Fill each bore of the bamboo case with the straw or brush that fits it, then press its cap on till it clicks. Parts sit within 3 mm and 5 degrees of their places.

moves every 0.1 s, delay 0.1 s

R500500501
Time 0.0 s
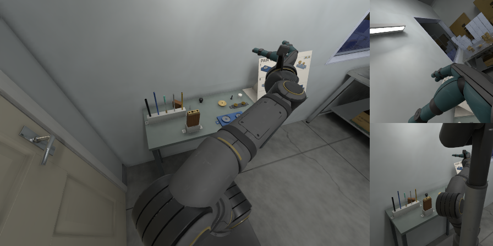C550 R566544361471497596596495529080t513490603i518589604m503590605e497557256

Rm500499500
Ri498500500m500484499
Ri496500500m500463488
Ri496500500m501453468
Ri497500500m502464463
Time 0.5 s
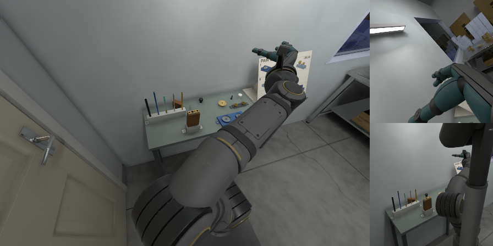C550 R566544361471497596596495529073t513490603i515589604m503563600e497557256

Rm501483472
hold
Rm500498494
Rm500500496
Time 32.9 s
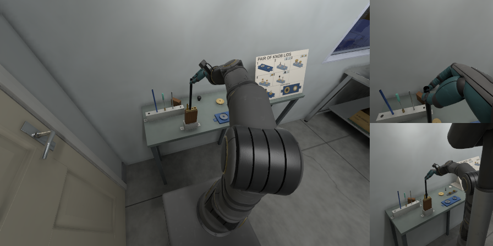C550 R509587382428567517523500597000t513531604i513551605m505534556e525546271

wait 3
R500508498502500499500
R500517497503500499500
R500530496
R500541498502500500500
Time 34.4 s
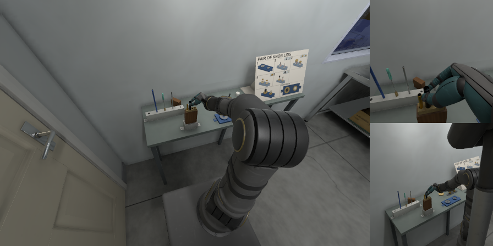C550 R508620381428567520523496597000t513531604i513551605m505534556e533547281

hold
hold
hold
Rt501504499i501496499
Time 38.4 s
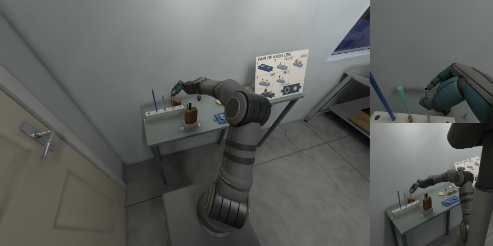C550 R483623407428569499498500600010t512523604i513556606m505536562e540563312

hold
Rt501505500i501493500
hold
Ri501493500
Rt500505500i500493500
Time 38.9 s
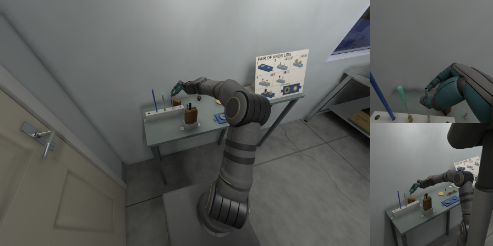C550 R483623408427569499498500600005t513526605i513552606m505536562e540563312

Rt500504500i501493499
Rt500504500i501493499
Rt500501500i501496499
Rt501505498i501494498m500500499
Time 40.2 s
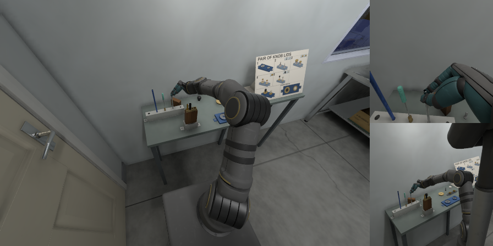C550 R483623408428569499498500600000t513528605i514542605m505536557e540563312

Rt501508498m500498500
Ri501494498
Rt501507498
hold
hold
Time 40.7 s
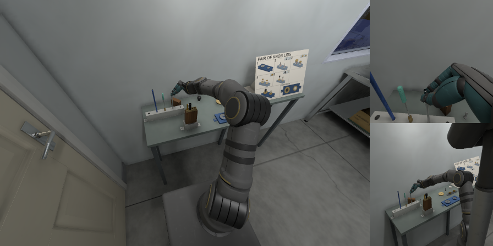C550 R483623408428569499498500600000t513529605i514543605m505533557e540563312

hold
R500483500
R500465500
R500446500
R502436500
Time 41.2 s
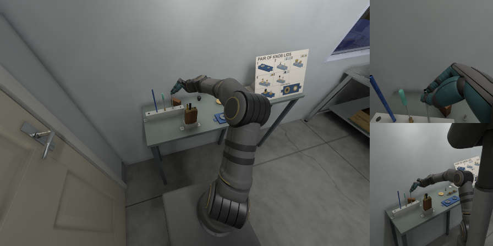C550 R483619407427569499498500600000t513529605i514543605m505533557e538562311

R506433497
R513435492
R522441486
R530447481
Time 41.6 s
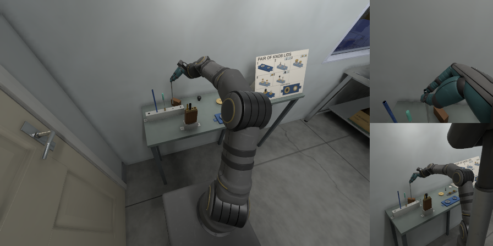C550 R485598407428569499498500600000t513529605i514543605m505533557e535557305

R539458475
R545470471
R547483467
R543492465
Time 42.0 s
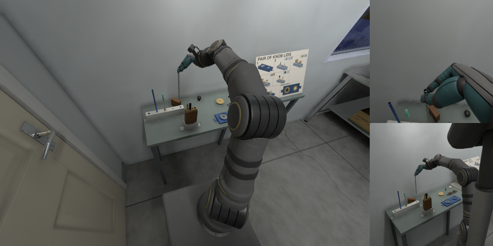C550 R496583399428569499498500600000t513529605i514543605m505533557e535551295

R536497467
R528500470
R519502476
R512504482
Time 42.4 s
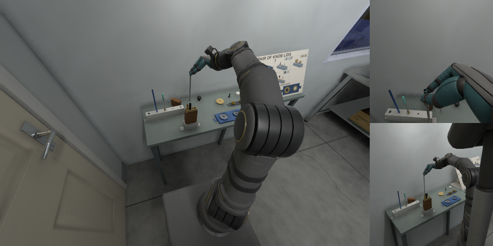C550 R509581388427569499498500600000t513529605i514543605m505533557e535548285

R505505489
R502505495
R501505499499499500500
R501505501
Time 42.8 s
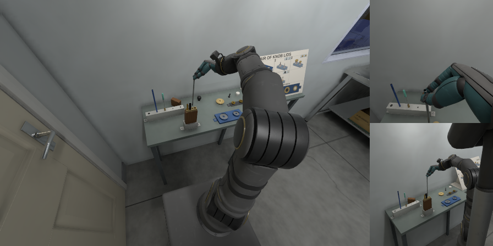C550 R512582383427569499498500600000t513529605i514543605m505533557e533547281

R500504501
R500503501
hold
hold
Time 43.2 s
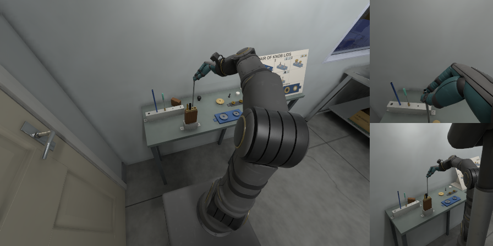C550 R512583383427569498497500600000t513529605i514543605m505533557e534547281

hold
R500501500
R500501499
R500501499
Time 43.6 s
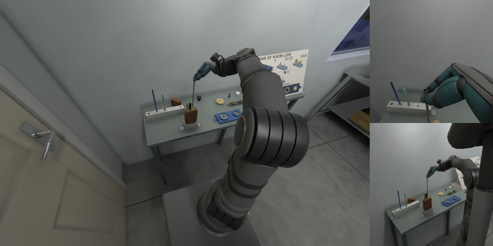C550 R512584383427569498497500600000t513529605i514543605m505533557e534547281

R501501498
R501502499
R501502499
R501503499
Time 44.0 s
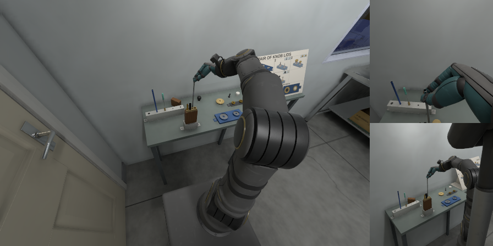C550 R512584382427569498497500600000t513529605i514543605m505533557e533547281

R500504500
hold
hold
hold
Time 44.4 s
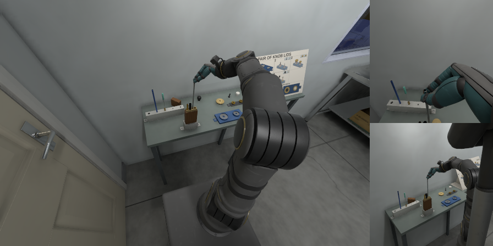C550 R512585382427569498497500600000t513529605i514543605m505533557e533547281

hold
hold
R501501500
hold
R501502500
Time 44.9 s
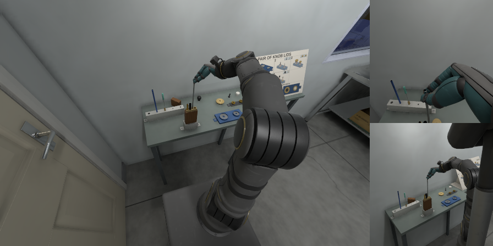C550 R512586382427569498497500600000t513529605i514543605m505533557e533547281

R501502501
R500504501
R500505501
hold
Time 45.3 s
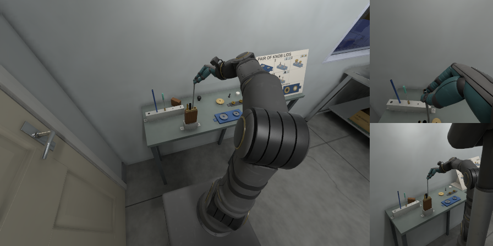C550 R512586382427569498497500600000t513529605i514543605m505533557e533547281

hold
hold
hold
R500507502499500500500
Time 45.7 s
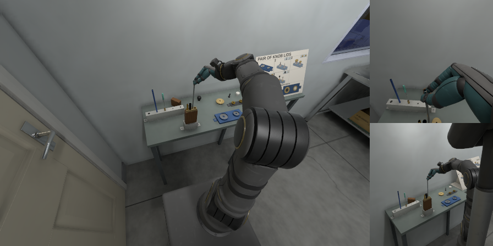C550 R512587382427569498497500600000t513529605i514543605m505533557e533547281

R499517504498500499500
R499530504
R499541503
R500549502499500500500
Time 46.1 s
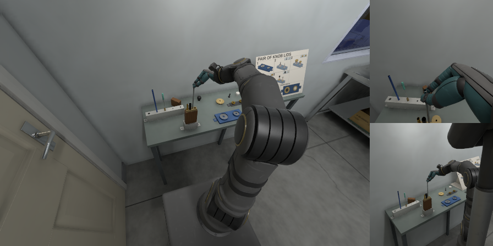C550 R512594383428569497497502600000t513529605i514543605m505533557e534547283

R500553501
R500554500
R500552500
R501544500
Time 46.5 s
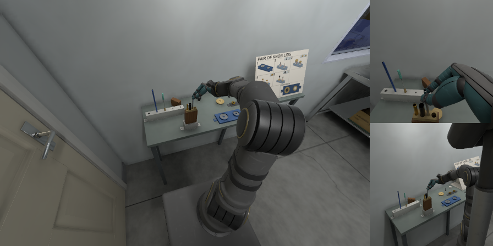C550 R512611383428569496497503600000t513529605i514543605m505533557e537549287

R501533500
R500520500
hold
hold
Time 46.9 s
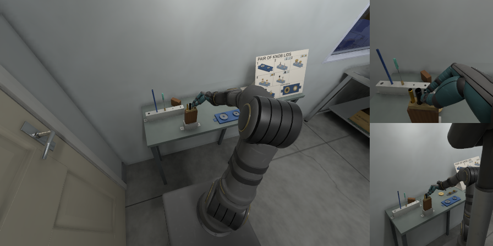C550 R512622383428569496497503600000t513529605i514543605m505533557e539551292

hold
hold
Rt500504499i500497499
Rt501500500i500501500
R501500501t500499500
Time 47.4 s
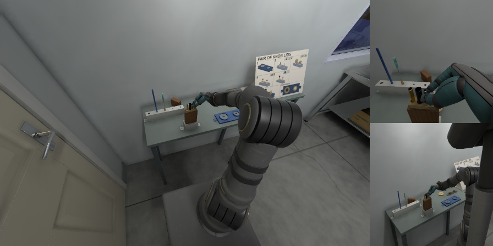C550 R512622383428569496497503600000t513529605i514543605m505533557e539551292

Rt500499500i500502501
Rt500498500i500503501
R500497500t500498500i499505501
R500484500t500493499i498513499m500501502
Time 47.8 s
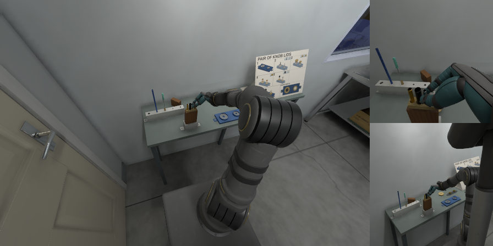C550 R512622383428569496497503600000t513526605i514544606m505533557e539551292

R497472501500501500500t500492499i498516500m500502504
R484469509500504500500t500495500
R469476517501507500500t500499500i500505500
R454488525501510500500
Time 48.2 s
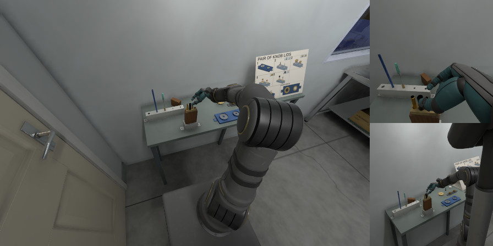C550 R511615384428569497499503600014t513520605i512558606m505535560e537550290

R445498530502512501500m500501501
R440505532502513501500t500501500
R439508532502513501500
R441514529501512500500m500501501
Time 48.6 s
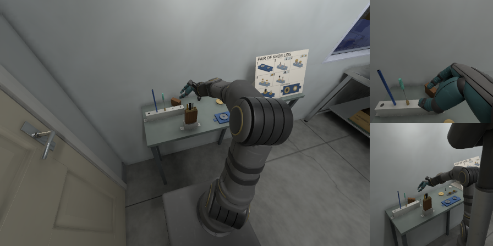C550 R494613393428569507511501599014t513520605i513558606m505536561e534550293

R446519525501510500500
R457522518
R470521512
R483515506
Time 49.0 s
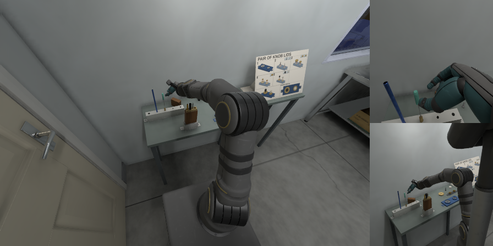C550 R476619402429569516522500598013t513521605i513558606m505536562e530555302

hold
hold
R500500501
hold
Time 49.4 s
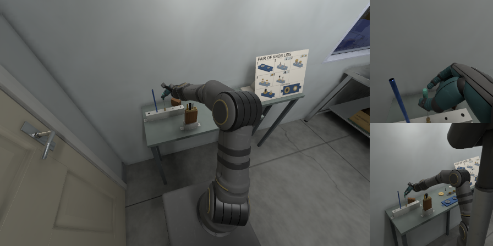C550 R472622404429569517523500597014t513521605i513558606m505536562e530557306

hold
hold
R499502500
R498503500
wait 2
